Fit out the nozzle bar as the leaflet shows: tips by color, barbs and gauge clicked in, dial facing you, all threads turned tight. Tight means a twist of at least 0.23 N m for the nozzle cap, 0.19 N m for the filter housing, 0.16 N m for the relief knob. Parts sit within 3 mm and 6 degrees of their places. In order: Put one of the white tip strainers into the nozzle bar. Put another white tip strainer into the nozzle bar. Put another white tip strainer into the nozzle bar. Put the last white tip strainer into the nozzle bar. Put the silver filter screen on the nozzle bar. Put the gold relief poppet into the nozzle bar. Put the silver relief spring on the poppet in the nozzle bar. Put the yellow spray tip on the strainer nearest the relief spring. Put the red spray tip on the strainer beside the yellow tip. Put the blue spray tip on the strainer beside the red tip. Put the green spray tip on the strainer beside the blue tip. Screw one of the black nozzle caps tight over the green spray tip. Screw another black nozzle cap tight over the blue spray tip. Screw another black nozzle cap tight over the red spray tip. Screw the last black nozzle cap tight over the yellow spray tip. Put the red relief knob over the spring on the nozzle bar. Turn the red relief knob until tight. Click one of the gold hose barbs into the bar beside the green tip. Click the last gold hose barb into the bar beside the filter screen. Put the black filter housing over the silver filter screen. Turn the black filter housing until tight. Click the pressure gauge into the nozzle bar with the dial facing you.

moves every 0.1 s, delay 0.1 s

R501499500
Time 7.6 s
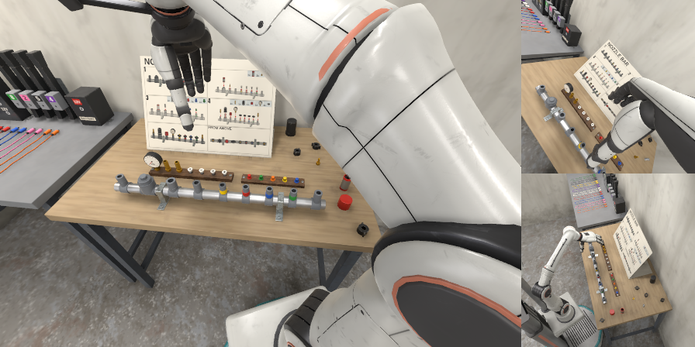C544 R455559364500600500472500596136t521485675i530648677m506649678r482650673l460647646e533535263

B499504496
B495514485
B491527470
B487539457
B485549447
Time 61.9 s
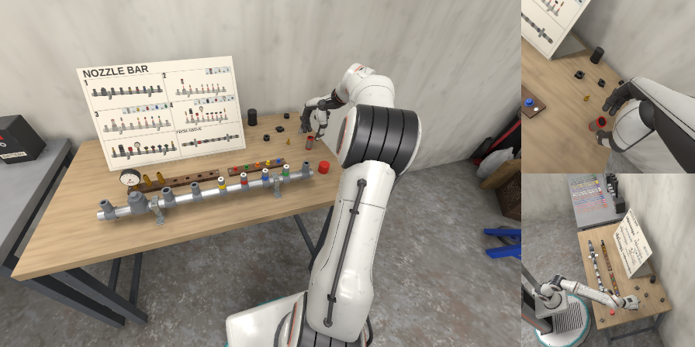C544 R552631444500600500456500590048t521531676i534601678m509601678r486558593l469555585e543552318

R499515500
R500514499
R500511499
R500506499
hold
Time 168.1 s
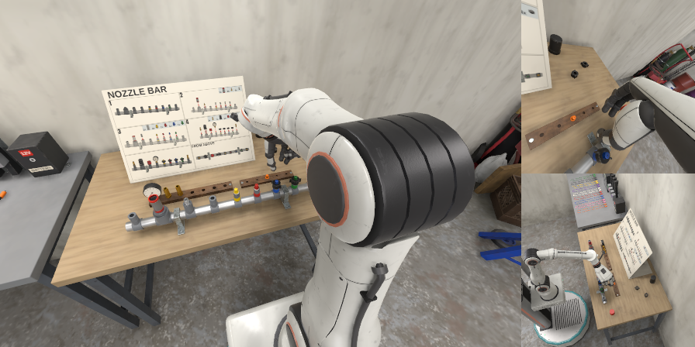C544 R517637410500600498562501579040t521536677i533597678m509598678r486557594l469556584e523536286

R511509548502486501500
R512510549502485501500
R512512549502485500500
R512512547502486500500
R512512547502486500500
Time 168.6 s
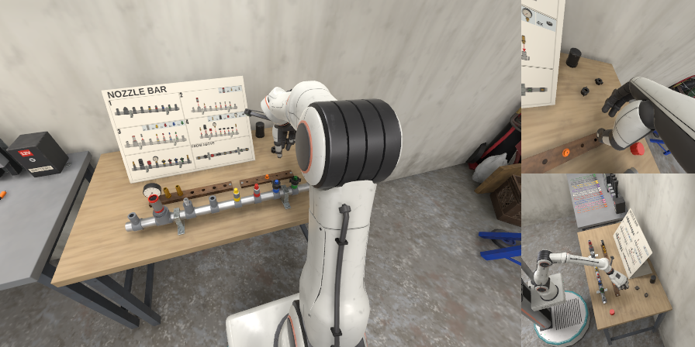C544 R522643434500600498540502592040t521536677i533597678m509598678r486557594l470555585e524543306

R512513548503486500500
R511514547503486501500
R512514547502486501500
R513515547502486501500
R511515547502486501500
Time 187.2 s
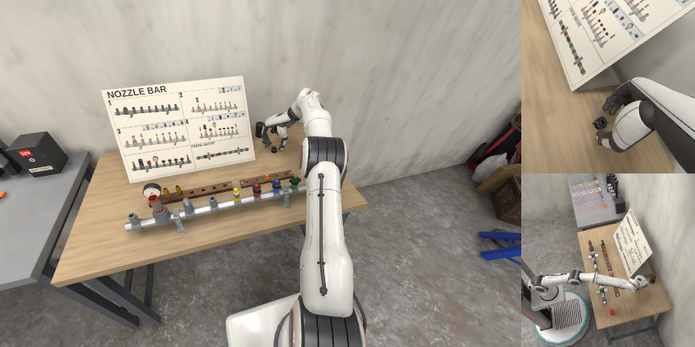C544 R514664465500600500417500556052t521530677i534603678m509603678r486557594l470555584e536588349

R500509499
hold
R499499499
hold
hold
hold
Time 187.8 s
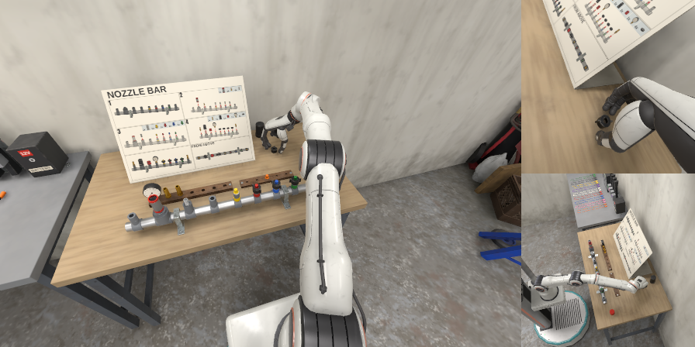C544 R514666465500600500417500556052t521530677i534603678m509603678r486557594l470555584e536589349

hold
hold
R500498498
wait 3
Rt500504500i500495500m500495500
Rt500505500m500494500
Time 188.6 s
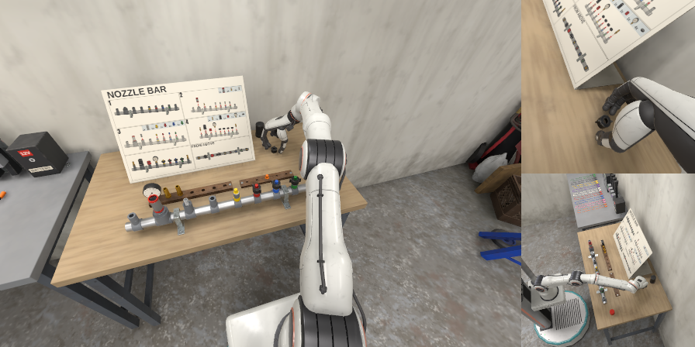C544 R514666465500600500417500556050t521531677i534602678m509602678r486557594l470555584e536588349

Rt500505500i500495500m500494500
Rt500504500i500495500m500494500
Rt500504500i500495500m500494500
Rt500504500i500494500m500494500
Rt500504500i500494500m500494500
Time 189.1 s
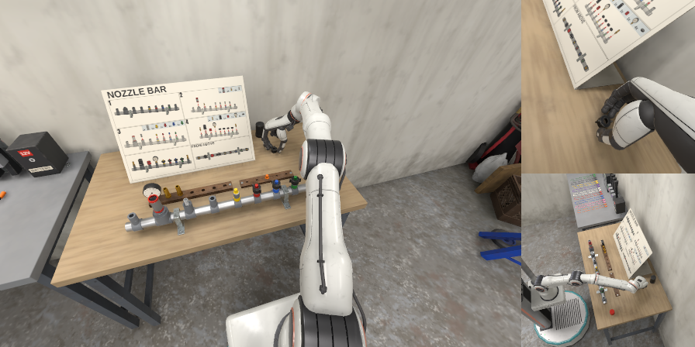C544 R514666465500600500417500556033t522538677i534593678m509591678r486557594l470555584e536588349

Rt500504500i500494500m500494500
Rt500504500i500494500m500494500
Rt500501500i500494500m500498500
Rt500502499i500499499m500498499
Rt500507498i499498499m499497498r500500498l500500499
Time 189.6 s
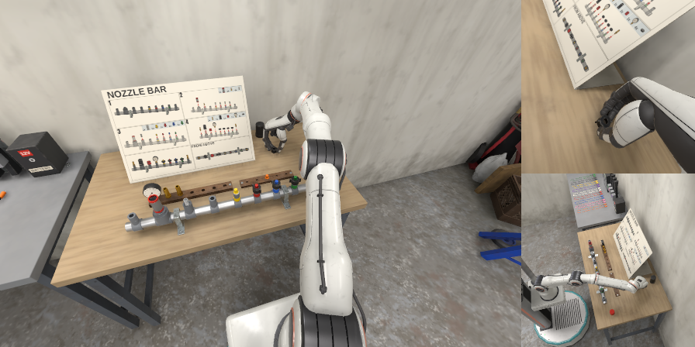C544 R514666465500600500417500556025t522540677i534586678m509586678r486557594l470555584e536588349

Rt501511498i499497499m499495498r500500496l501500496
Rt500510498i499496499r500500496
R499497498i499495498r500500496l501501496
R498491496t500509498r500500496l501501496
R495485489501499500500r500501496
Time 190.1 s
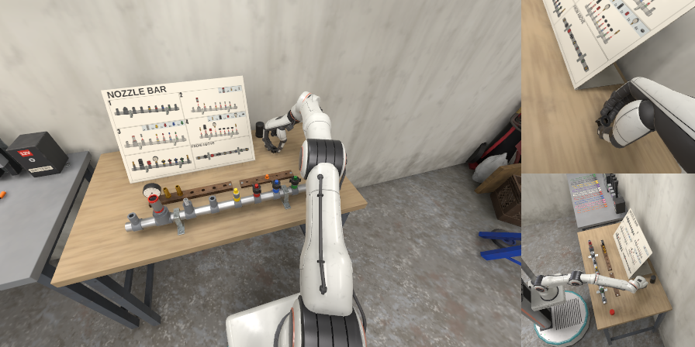C544 R514665464500600500417500556023t522542677i533587678m508585678r486557588l470556579e535587348

R490480476r500501496l500501497
R486477465500498500500r500501496l500501497
R484477459t500510498m500495498r499501496l500501497
R483479458499498500500t500511497i499494499m500494498r499501497l500501497
R482480457499497500500t500513497r499502498
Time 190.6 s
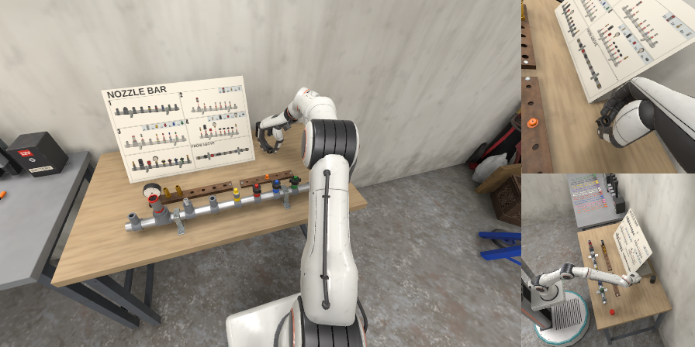C544 R506653444500600501415499553022t522542676i533587678m509585678r486558581l469558573e532564333

R480480454499497500500r500502498l500501498
R481481453499497500500t500512497m500494497l500501499
R481481455499497500500i499493498r500502499
R480482453498497500500
R481482453498497500500
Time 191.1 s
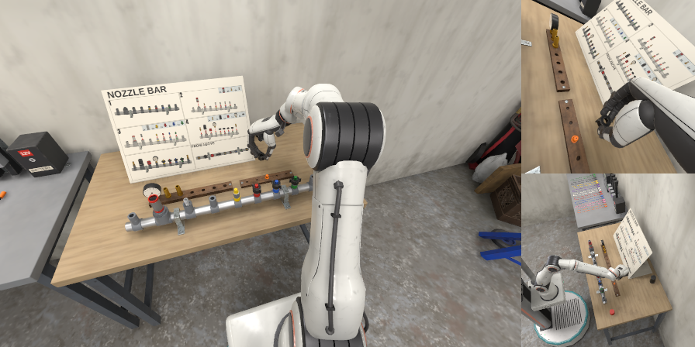C544 R496644422500600502413499549022t522542676i534586678m509585678r486561580l469559572e528546312

R481483453498497500500
R480483453498497500500
R480484452499497500500
R480485453499497500500
R480487453498497500500
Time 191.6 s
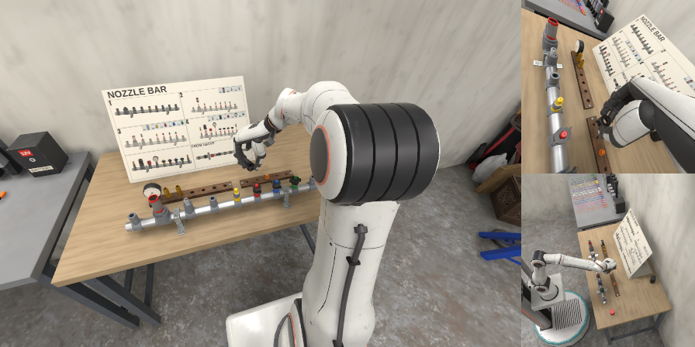C544 R486636397500600502411500545022t522542676i534586678m509585678r486561580l469559572e526537289

R480489453498497500500
R481492454499497501500
R484497461499498501500
R489503473498498500500
R494505485
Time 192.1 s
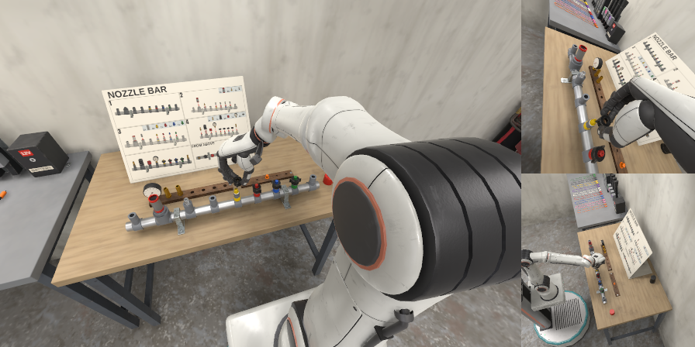C544 R477634375500600501409500541022t522542676i534586678m509585678r486561580l469559572e527535271

R498503495
hold
hold
hold
R501500500
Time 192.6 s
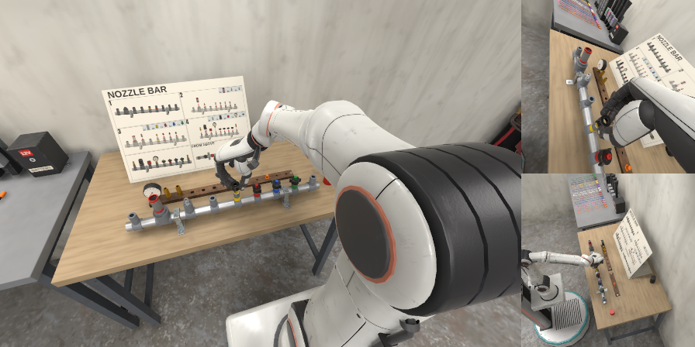C544 R476635374500600500409500540022t522542676i534586678m509585678r486561580l469559572e527535271

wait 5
R501500500
hold
hold
R501503500
R501507500
R501510500
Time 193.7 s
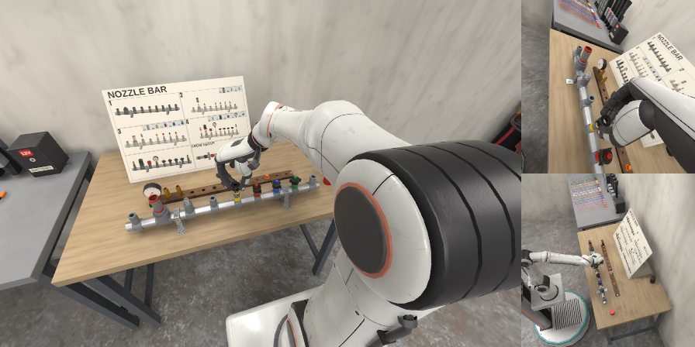C544 R476637374500600500409500540022t522542676i534586678m509585678r486561580l469559572e527535272

R501510499
R501511499
R500511500t499512497m500495498
R500510500
R501508499
